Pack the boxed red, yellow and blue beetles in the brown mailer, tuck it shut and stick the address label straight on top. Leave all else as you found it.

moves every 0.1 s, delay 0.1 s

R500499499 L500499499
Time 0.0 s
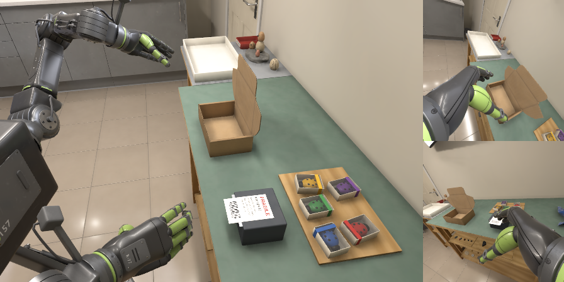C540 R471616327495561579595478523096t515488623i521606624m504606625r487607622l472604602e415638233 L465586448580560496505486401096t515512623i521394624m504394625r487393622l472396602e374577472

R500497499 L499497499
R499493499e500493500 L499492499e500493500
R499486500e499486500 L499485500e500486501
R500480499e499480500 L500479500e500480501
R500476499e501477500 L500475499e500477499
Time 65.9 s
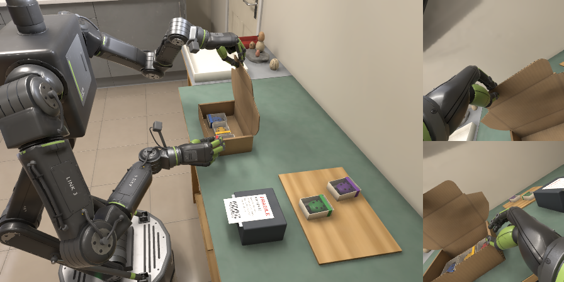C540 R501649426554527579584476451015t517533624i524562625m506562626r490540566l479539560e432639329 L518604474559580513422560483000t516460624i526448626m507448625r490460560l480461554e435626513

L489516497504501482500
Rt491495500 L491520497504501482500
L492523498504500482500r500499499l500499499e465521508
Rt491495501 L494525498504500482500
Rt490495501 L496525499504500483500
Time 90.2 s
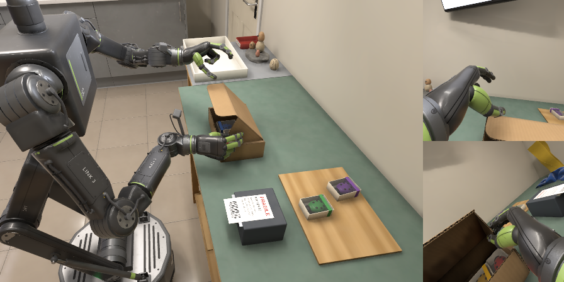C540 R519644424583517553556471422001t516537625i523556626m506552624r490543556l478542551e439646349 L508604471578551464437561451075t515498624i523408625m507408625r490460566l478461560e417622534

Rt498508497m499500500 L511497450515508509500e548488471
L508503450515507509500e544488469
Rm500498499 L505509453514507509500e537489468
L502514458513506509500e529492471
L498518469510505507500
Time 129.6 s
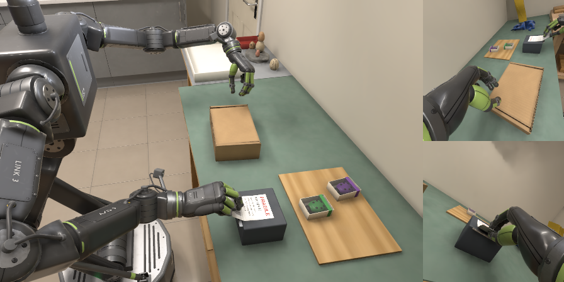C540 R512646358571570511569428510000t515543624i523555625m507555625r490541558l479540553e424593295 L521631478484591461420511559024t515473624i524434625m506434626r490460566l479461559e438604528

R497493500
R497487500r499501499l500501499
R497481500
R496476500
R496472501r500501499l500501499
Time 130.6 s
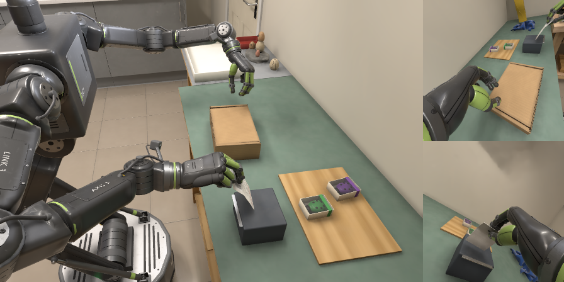C540 R513624367571569513569428506000t515544624i523555625m507554625r490542556l478542551e426589295 L521631478484591461420511559024t515473624i524434625m506434626r490460566l479461559e438604528

R514482547503503499500e536554526
R511485552502503500500
R508488552501503500500
R504492553500504499500
R500494554499504498500e538539558
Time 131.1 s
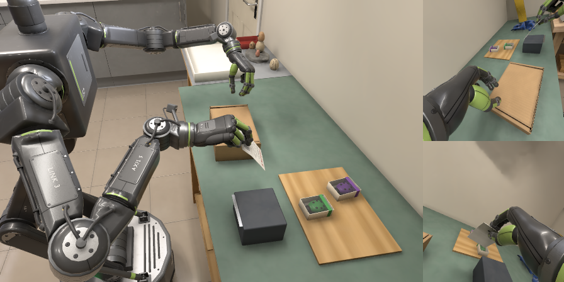C540 R519618393572568511569428499000t515544624i523555625m507554625r490542556l478542551e446617315 L521631478484591461420511559024t515473624i524434625m506434626r490460566l479461559e438604528

R497497554499503498500e533531560
R494500554498503498500t500509497m499495498r500501499e527525560
R492504553498503498500e520521560
R491505553498502497500e514517557
R490508552497500496500e509514552
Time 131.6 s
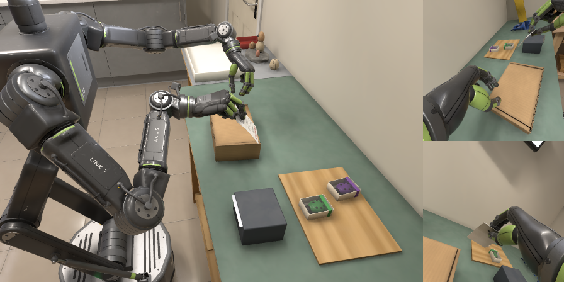C540 R516619425575566504566425498000t515543624i523555625m506554625r490543556l478542551e459630347 L521631479484591461420511559024t515473624i524434625m506434626r490460566l479461559e438604528

R489511551497499495500e504512547
R489513548498497493500e500509541
R489513546499496492500e498507535
R491513539500496493500e497505527
R494511530500496494500e498503520
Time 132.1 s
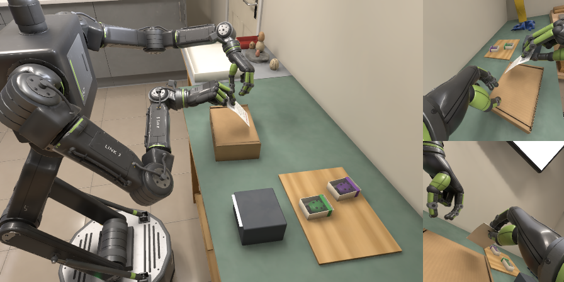C540 R511626449582556506556417504000t515543624i523555625m506554625r490543556l478542551e459635369 L521631479484591461420511559024t515473624i524434625m506434626r490460566l479461559e438604528

R496507518500496496500
R498504509501498497500
R499501503501499499500
hold
hold
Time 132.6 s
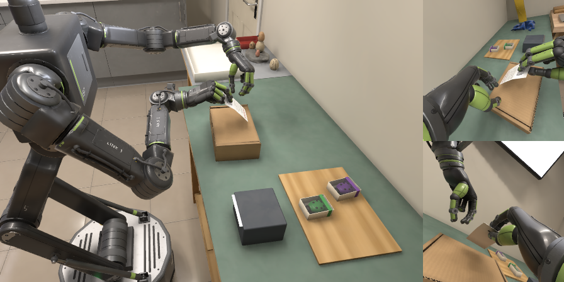C540 R511628454584553509553415505000t515543624i523555625m506554625r490543556l478542551e458636372 L521631479484591461420511559024t515473624i524434625m506434626r490460566l479461559e438604528

hold
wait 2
R500498497
hold
R499499497
hold
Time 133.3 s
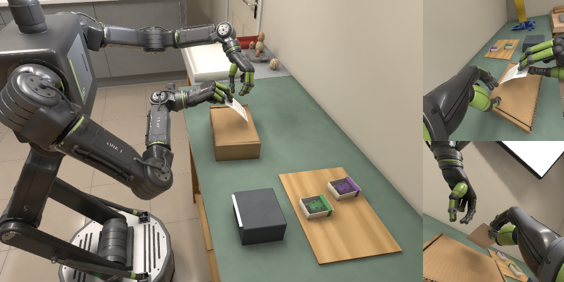C540 R511628453584554509553416505000t515543624i523555625m506554625r490543556l478542551e458636371 L521631479484591461420511559024t515473624i524434625m506434626r490460566l479461559e438604528

hold
R502498499499500502500
R505498499499500505500
R510496499499499508500
R513496500498499511500
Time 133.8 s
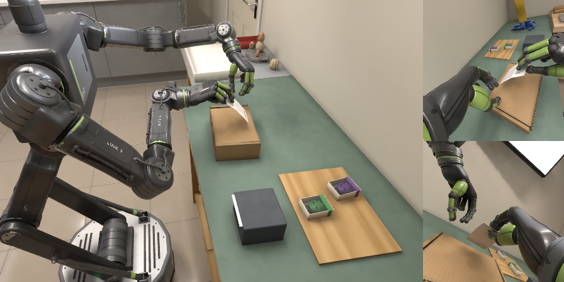C540 R513628453580559509559420506000t515543624i523555625m506554625r490543556l478542551e459635372 L521631479484591461420511559024t515473624i524434625m506434626r490460566l479461559e438604528

R514497499497499513500
R512499499497499512500
R509501499498499509500
R504505499499499505500e503496500
R497509499500500502500t499508497i499495498e500500498
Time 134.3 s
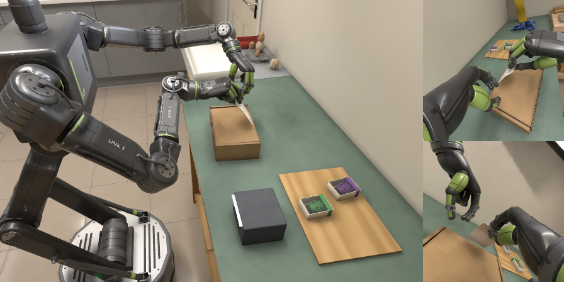C540 R519629453568573507573432511000t515543624i523555625m506554625r490543556l478542551e462632373 L521631479484591461420511559024t515473624i524434625m506434626r490460566l479461559e438604528

R492511498
R488511498
R486511498 L499498498
R487512498 L500499494
R488513498 L500501487
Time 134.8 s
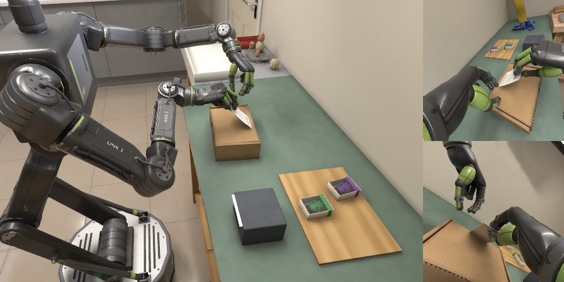C540 R513636453567574507573432510000t514543624i523555625m506554625r490543556l478542551e459635372 L521631478484591461420511559024t515473624i524434625m506434626r490460566l479461559e438604527

R490514498 L500503477
R491515498 L501504470
R492516498 L501504466
R494515498 L501505466
R496510499 L500508470500501500500
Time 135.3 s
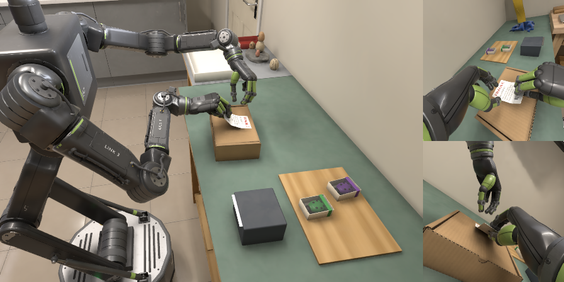C540 R509644452567574507573432510000t514543624i523555625m506554625r490543556l478542551e454639371 L522634463484591461420511559024t515473624i524434625m506434626r490460566l479461559e442607522

R498505499 L500511475
R499502499 L499515483
L498520490
L497521495
L497520498
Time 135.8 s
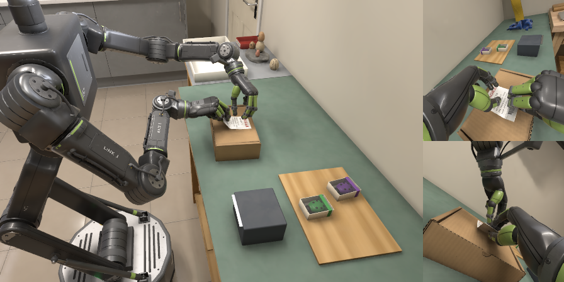C540 R509646452567574507573432510000t514543624i523555624m506554625r490543556l478542551e454639370 L522644455483591461420511559024t515473624i524434625m506434626r490460566l479461559e443612517

L498516499
L499512499
L498512499
Rt500507498i500497499m500496498 L498512498
Rt500503499i500499500m500499500 Lt497500501
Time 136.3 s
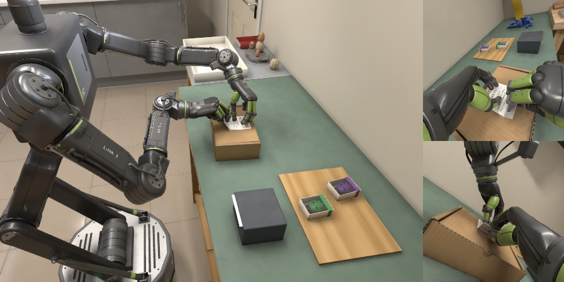C540 R509647452567574506573433510000t514541625i523554624m506553625r490543556l478542551e454639370 L522647455484591461420512559024t517473624i524434625m506434625r490460566l479461559e442613516

Rt500500499i500502500m500502500
Rt500498499i500504500m500504500 Lt496500500
Rt500497499i500506500m500506500 Lt495500500m500499500
Rt501494499m500506500r500498504l500498504
Rt501494499i500502501r500499503l500499503 Lt494500500
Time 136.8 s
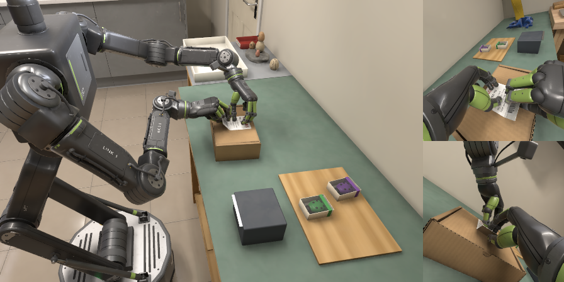C540 R509647452567574506573432510009t514535624i523559624m506559625r490542557l478541552e454639370 L522647455484591461420511559024t517473624i524434625m506434625r490460566l479461559e443613516

Ri501501501r500498506l501498506
Rt501498500r500499504 Lt493500500m500499501
Rl500500503
R498498500t501501500r500500502l500500502
Rr500500502 Lt492500500m500498501
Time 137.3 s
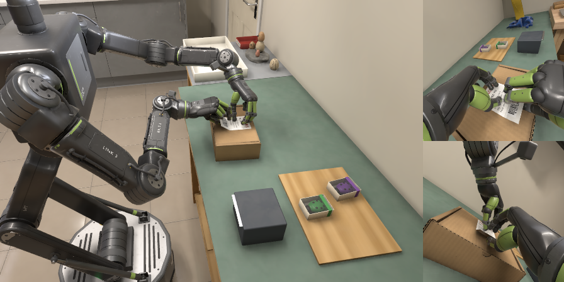C540 R509646452568573506573432510016t515530624i524560625m506561625r490540563l478539558e454639370 L522647455484591461420511559024t517473624i524434625m506434625r490460566l479461559e443613516

Rt501502500r500500502 Lt492499500
Rt501502500r500500502l501500501 Lt491499500
Rt501503500r500500502 Lm500498501
hold
hold
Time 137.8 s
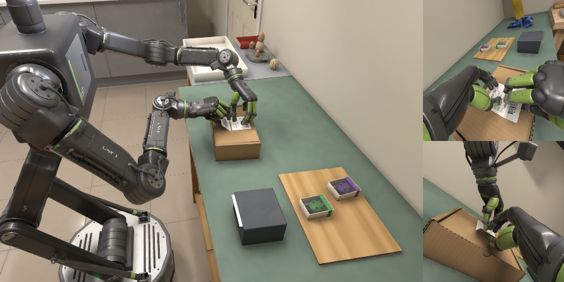C540 R509646452568573507573432510013t515532625i524560625m506561625r490540566l479539560e454639370 L522647455484591461420511559024t516473625i524434625m506434625r490460566l479461559e443613516

Lt491499499
hold
Lt490500499
R498499499e503498499 Lt490499499
R496499499t501502499 Lm500498502e498502501
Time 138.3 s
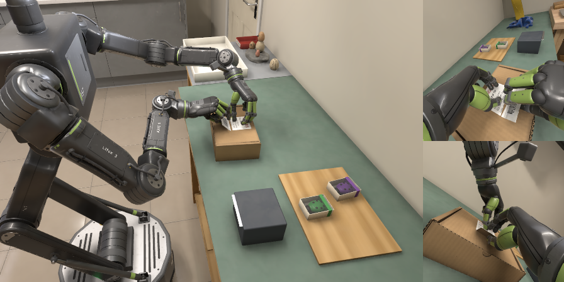C540 R508646452567574507573432510013t515532625i524560625m506561625r490540566l479539560e454639370 L522647455484591461420511559025t516473624i524434625m506434625r490460566l479461559e443613516

R494499499
R491498499
R489497499 Lm500497502
R488496499 L497510500t490498499
R487496499t500501500 Lt491499499m500496501
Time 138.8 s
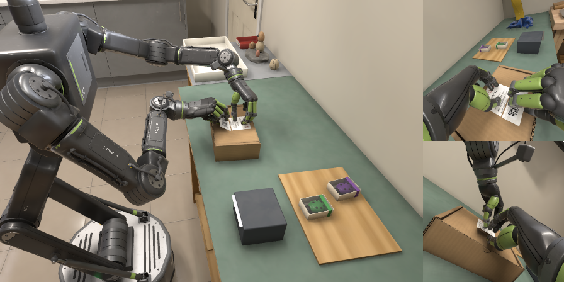C540 R505646452568573507573432510011t516534624i524560625m506561625r490540566l479539560e453640370 L522647455484591461420511559023t514472624i524434625m506434625r490460566l479461559e443613517

R489498498t499499500 Lm500496501
R487498498
R483497497t499499500 Lt493502500m500498501
R482497497 L499510500
R483496497 Lt494503500
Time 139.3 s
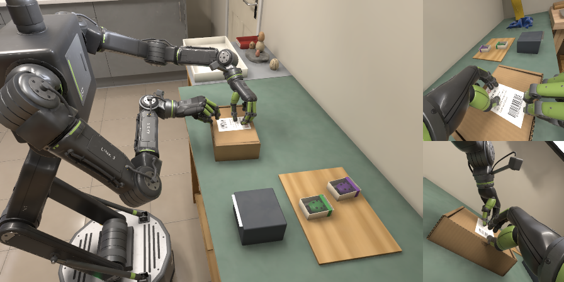C540 R497645451567573507573432510012t515533624i524560625m506561625r490540566l479539560e450642370 L522647455484591461420512559022t513470624i524434625m506433625r490460566l479461559e443613516

R489497498
Re502499500 Lt494504501
Lt495504501m500499501
R500500499 Lt495505501
R500500499
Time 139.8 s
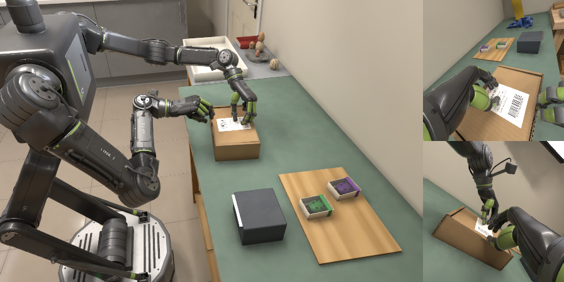C540 R494644451567573507573432510012t515533624i524560625m506561625r490540566l479539560e450642370 L522647455484591461420512559023t514471624i524434625m507433625r490460566l479461559e443613516

hold
Lt496506501
hold
Lt496507501
R501500500 Lt496507501
Lm499499501
Lt497507501
Lt497508501
hold
R500498497 L497508500
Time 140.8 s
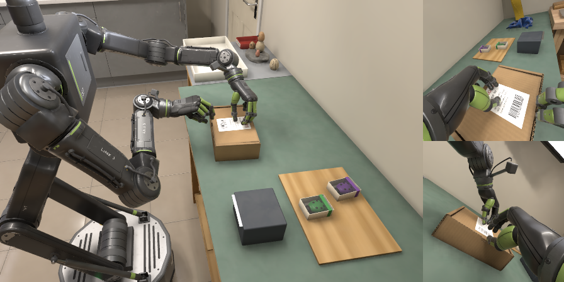C540 R494644451567574507573432510012t515533624i524560625m506561625r490540566l479539560e450642370 L523647455484591461420512559023t514472624i524434625m506434625r490460566l479461559e443613516

R500495491 L497505500
R501492481t500487500i500513500m500512500 L495498500t498508502m500498501
R502488471t500475500i500525500m500524500 L490490500
R502485463t500474500i500526500m500525500e504493465 L484485499t499505501
R501483457e503489460 L477485497t502497499m500501499
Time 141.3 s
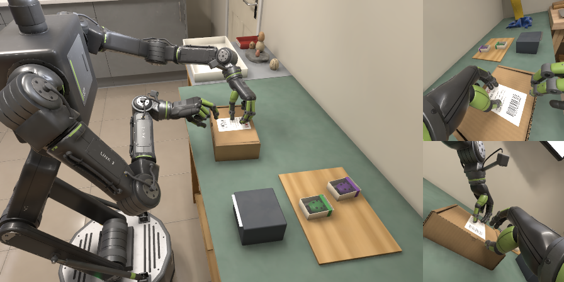C540 R495640440567574507573432511056t515511624i524583626m506583625r490540566l479539560e451641360 L519644455483591461420511559032t512479626i524434625m506432626r490460566l479461559e441612520

R502484456e501488458 L474492497t503494499
R503485458e498487458 L476500498
R503487464e498487465 L482507499
R501490475 L490511499
R501495486 L495512499
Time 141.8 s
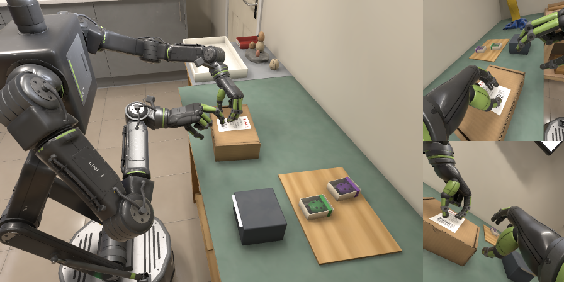C540 R497633420568573507573432511070t515504624i524589625m506589625r490540566l479539560e451634340 L509645454484591461420511559025t515474625i524434625m506433625r490460566l479461559e434615526

R500498495 L498511500
R499499499 L499507500
hold
L499498500t499499499
L499491500
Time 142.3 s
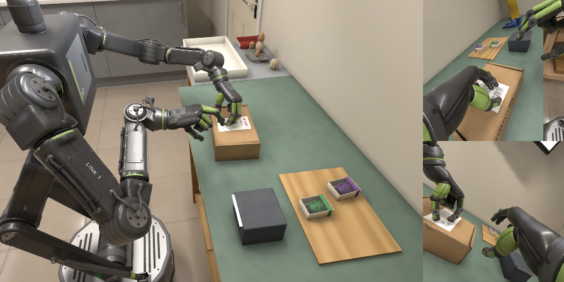C540 R497632419568573507573432511070t515504624i524589625m506589625r490540566l479539560e450634339 L509647454483591461420511560024t515473624i524434625m506433625r490460566l479461559e434616525

L499482502
L499476505
L498480506
L498486505
L499493502
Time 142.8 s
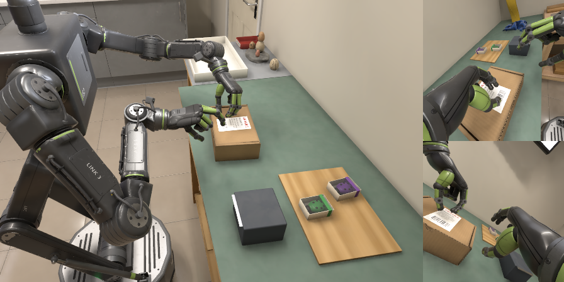C540 R497632419568573507573432511070t515504624i524589625m506589625r490540566l479539560e450634339 L509639456484591461420511559024t515472624i524434625m506433625r490460566l479461559e434612527

hold
hold
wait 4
R498498500
hold
hold
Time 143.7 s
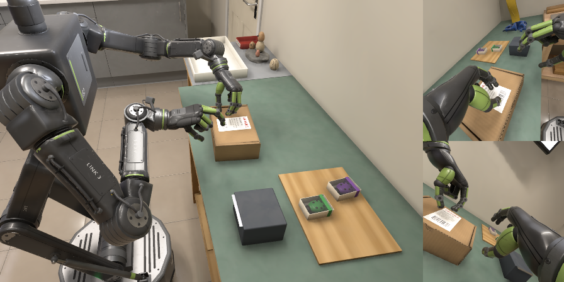C540 R497632419568573507573432510070t515504624i524589625m506589625r490540566l479539560e450634339 L509638456483591461420511559024t515472624i524434625m506433625r490460566l479461559e434612527

hold
L497496504t500513500i500487500m500487500
L495492509t500523500i500477500m500477500
L493486517
L491481524
L489477530t500504500e488486519
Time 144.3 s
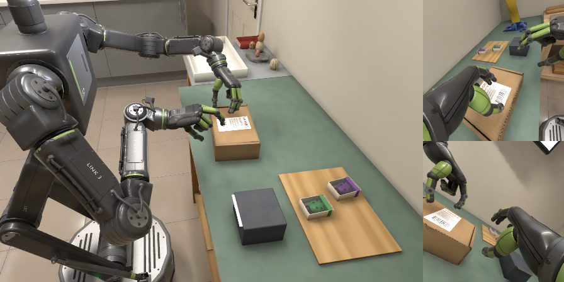C540 R497632419568573507573432511070t515504624i524589625m506589625r490540566l479539560e450634339 L506633463484591461420511559068t515494624i524412625m506411625r490460566l479461559e431610532

L487474533
L487473534
L488475532
L490480526
L492485519
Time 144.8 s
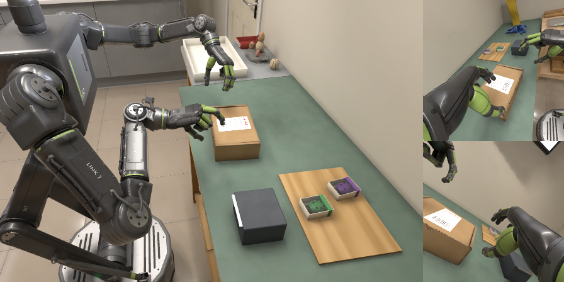C540 R497632419568573507573432511070t515504624i524589625m506589625r490540566l479539560e450634339 L500621479484591461420511559070t515496624i524411625m506411625r490460566l479461559e423603541

L495490511
L498495504
L499498500
hold
hold
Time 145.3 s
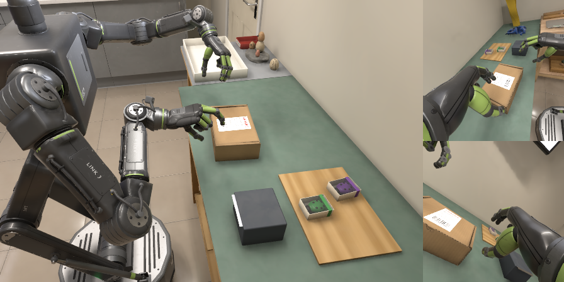C540 R497632419568573507573432511070t515504624i524589625m506589625r490540566l479539560e450634339 L499618483484591461420511560070t515496624i524411625m506411625r490460566l479461559e422602542

hold
hold
hold
L499499498
hold
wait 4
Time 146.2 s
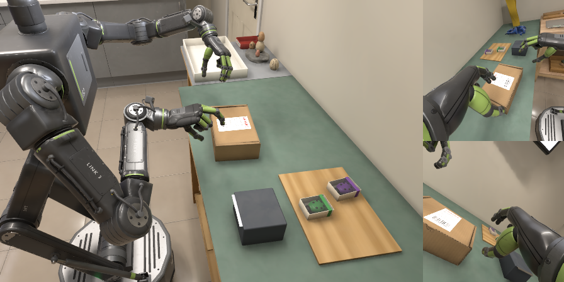C540 R497632419568573507573432511070t515504624i524589625m506589625r490540566l479539560e450634339 L499618483484591461420511560070t515496624i524411625m506411625r490460566l479461559e422602542

hold
hold
hold
hold
hold
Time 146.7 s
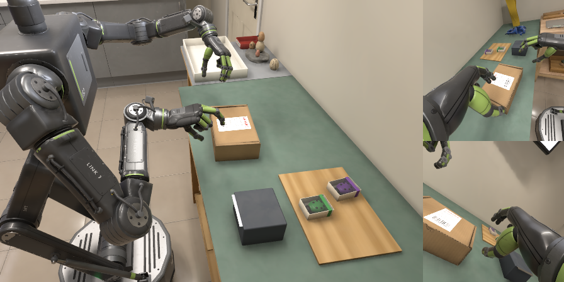C540 R497632419568573507573432511070t515504624i524589625m506589625r490540566l479539560e450634339 L499618483484591461420511560070t515496624i524411625m506411625r490460566l479461559e422602542

done
